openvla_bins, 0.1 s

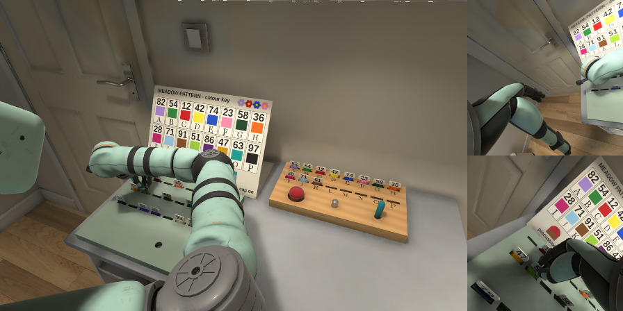R -276 95 891, 5 81 59, 40 -56 73, 0, tips 13 35 104, 20 45 105, 5 44 105. L -439 -4 546, 5 81 59, 36 54 -76, 81, tips 13 10 103, 18 -89 104, 3 -90 105. Base. Camera 639, -5 -80 -59

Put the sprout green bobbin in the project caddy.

127 120 122 128 128 128 0 128 128 128 128 128 128 128 128 128 128 128 128 128 128 128 255 128 128 128 128 128 128 128 128 128 128 128 128
